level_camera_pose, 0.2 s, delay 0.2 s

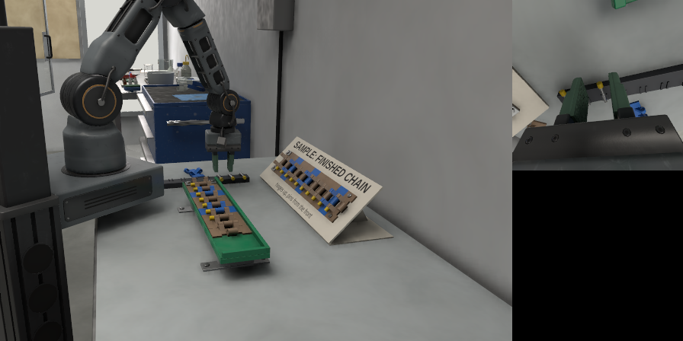R -88 392 1318, 0 100 -1, -98 -1 -22, 30. Base. Camera 459, 1 29 96, 100 -2 0
R478598580500600499402499478030 B500500500

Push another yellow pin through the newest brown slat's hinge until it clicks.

R478603583500600500405500470030
